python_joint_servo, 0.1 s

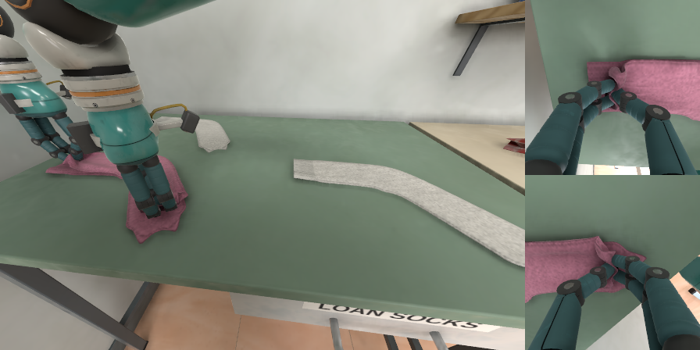R joints 100 -3 -84 65 -93 79 46, 368 200 164, 0 0 -100, -75 -66 0, 0, tips 0 -5 146, 12 6 147, -12 7 148. L joints 63 81 -64 79 -87 74 -73, 478 490 167, 0 0 -100, 8 -100 0, 0, tips 0 7 146, 12 -5 148, -12 -4 147. Torso joints 472. Base. Head 9 36. Camera 195 13 359, 80 12 -58, 15 -99 0
right.servo_j([1.740, -0.047, -1.466, 1.126, -1.622, 1.371, 0.805])
right.gripper.move(0.000)
right.move_thumb(0.000, -0.005, 0.146)
right.move_index(0.012, 0.006, 0.147)
right.move_middle(-0.012, 0.007, 0.148)
left.servo_j([1.092, 1.409, -1.123, 1.380, -1.525, 1.284, -1.271])
left.gripper.move(0.000)
left.move_thumb(0.000, 0.007, 0.146)
left.move_index(0.012, -0.005, 0.148)
left.move_middle(-0.012, -0.004, 0.147)
torso.move(0.472)
base.move(0.000, 0.000, 0.000)
head.move(0.149, 0.621)

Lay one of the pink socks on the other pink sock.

right.servo_j([1.740, -0.041, -1.467, 1.142, -1.624, 1.370, 0.815])
right.gripper.move(0.019)
right.move_thumb(0.000, -0.024, 0.145)
right.move_index(0.012, 0.023, 0.146)
right.move_middle(-0.012, 0.023, 0.146)
left.servo_j([1.090, 1.411, -1.122, 1.374, -1.523, 1.283, -1.279])
left.gripper.move(0.019)
left.move_thumb(0.000, 0.024, 0.145)
left.move_index(0.012, -0.023, 0.147)
left.move_middle(-0.012, -0.023, 0.146)
